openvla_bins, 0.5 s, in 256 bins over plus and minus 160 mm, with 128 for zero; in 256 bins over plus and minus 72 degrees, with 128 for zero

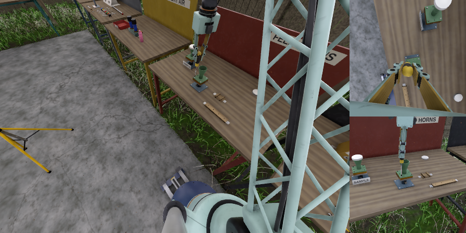R 163 -414 811, -3 51 86, 94 -28 19, 31. Camera 710, 0 -55 -84

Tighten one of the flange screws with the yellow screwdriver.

129 129 127 128 168 191 0
